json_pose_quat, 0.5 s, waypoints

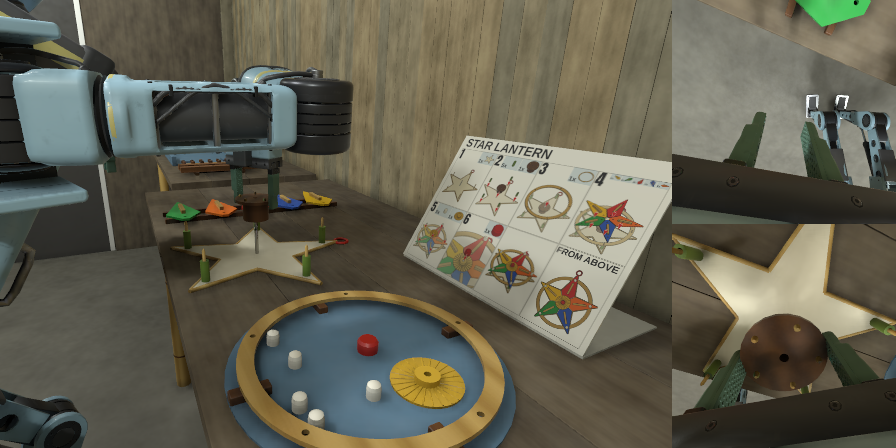R 486 -91 125, 1 0 -100, 25 -97 0, 81. L 350 335 154, -1 0 -100, -21 -98 0, 40. Base. Camera -8 -780 338, 70 65 -30, 68 -73 3
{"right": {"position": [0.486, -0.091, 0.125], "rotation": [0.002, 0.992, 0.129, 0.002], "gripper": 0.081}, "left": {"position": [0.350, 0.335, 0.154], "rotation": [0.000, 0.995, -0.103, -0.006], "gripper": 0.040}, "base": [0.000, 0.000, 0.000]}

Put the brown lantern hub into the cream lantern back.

{"right": {"position": [0.487, -0.091, 0.112], "rotation": [0.002, 0.991, 0.132, 0.003], "gripper": 0.071}, "left": {"position": [0.350, 0.335, 0.155]}}
